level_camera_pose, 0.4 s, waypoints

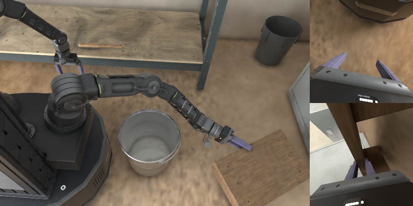R 451 1031 519, 86 19 -46, -10 97 21, 25. L -456 1006 961, 0 100 0, -100 0 6, 110. Camera 1219, 1 80 60, 100 -2 0
R613758380586519454490597521025 L386752490500600500400500506110

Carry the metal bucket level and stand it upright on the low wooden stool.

R591756412586520453489597522015
